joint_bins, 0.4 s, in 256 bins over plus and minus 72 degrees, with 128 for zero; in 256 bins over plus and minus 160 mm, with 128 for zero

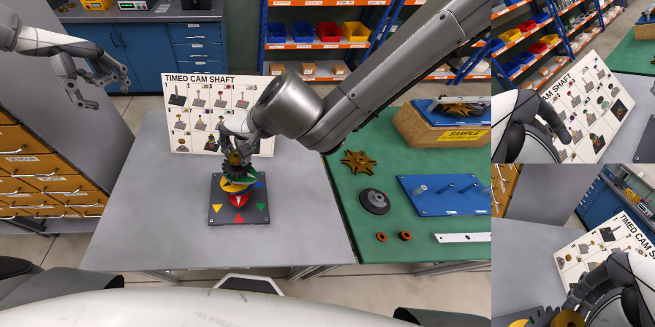R joints 124 39 -124 139 27 -35 114, 434 62 232, -2 1 -100, 66 75 -1, 33, tips 14 25 134, 26 74 135, 7 75 135, -11 47 60. L joints 21 121 -9 133 127 -41 12, 460 335 368, -11 -20 -97, -89 46 0, 34, tips 14 -16 125, 16 -86 126, 7 -47 80, -11 -44 71. Torso joints 726. Base. Head 6 53. Camera 128 8 616, 60 6 -80, 10 -100 0

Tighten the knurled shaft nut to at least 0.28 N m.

143 105 142 129 188 88 187 46 128 128 127 128 128 128 128 128 128 128 128 128 127 128 129 128 127 128 129 83 128 128 128 128 128 128 128 128 128 128 128 128 128 128 128 128 128 128
